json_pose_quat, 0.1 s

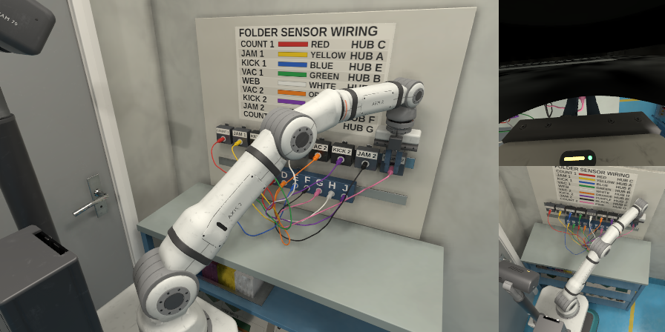R 679 -285 262, 6 1 -100, 10 -100 -1, 13. Base. Camera -228 -434 671, 73 53 -43, 58 -82 -3
{"arm": {"position": [0.679, -0.285, 0.262], "rotation": [0.005, -0.998, -0.048, -0.030], "gripper": 0.013}, "base": [0.000, 0.000, 0.000]}

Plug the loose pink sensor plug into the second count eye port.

{"arm": {"position": [0.682, -0.285, 0.261], "rotation": [0.004, -0.998, -0.048, -0.046], "gripper": 0.000}}
